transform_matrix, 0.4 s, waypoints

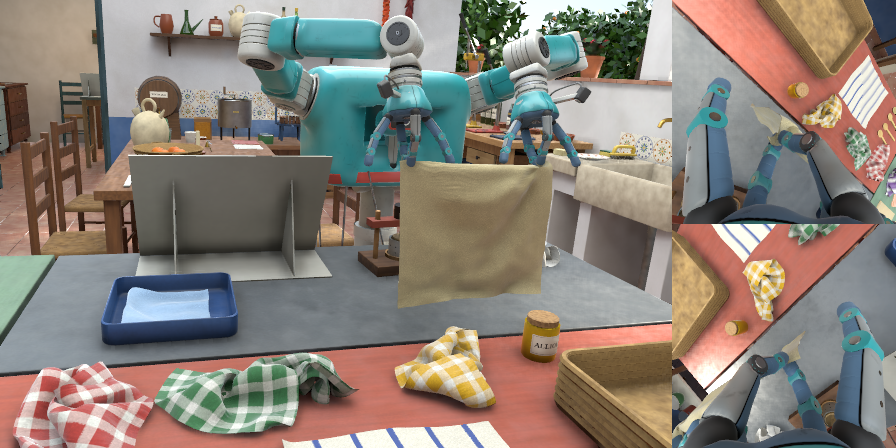R 592 -198 301, 34 -1 -94, -94 6 -34, 0, tips 0 -2 123, 75 0 122, 0 6 124, -75 0 122. L 618 54 303, 47 -7 -88, 88 -5 48, 0, tips 0 -1 121, 75 0 122, 0 -8 127, -75 0 122. Base. Camera 1489 -644 452, -91 32 -26, 32 95 4
right matrix: -0.064 -0.938 0.340 0.592 -0.998 0.064 -0.014 -0.198 -0.009 -0.340 -0.940 0.301; gripper: 0.000; thumb: 0.000 -0.002 0.123; index: 0.075 0.000 0.122; middle: 0.000 0.006 0.124; ring: -0.075 0.000 0.122
left matrix: 0.075 0.878 0.473 0.618 0.996 -0.046 -0.071 0.054 -0.041 0.477 -0.878 0.303; gripper: 0.000; thumb: 0.000 -0.001 0.121; index: 0.075 0.000 0.122; middle: 0.000 -0.008 0.127; ring: -0.075 0.000 0.122
base: 0.000 0.000 0.000

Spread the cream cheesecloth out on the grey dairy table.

right matrix: -0.063 -0.903 0.426 0.639 -0.998 0.061 -0.019 -0.202 -0.009 -0.426 -0.905 0.297; thumb: 0.000 0.027 0.097; middle: 0.000 -0.035 0.082
left matrix: 0.077 0.821 0.565 0.664 0.996 -0.034 -0.087 0.051 -0.052 0.569 -0.821 0.300; thumb: 0.000 -0.026 0.099; middle: 0.000 0.039 0.079
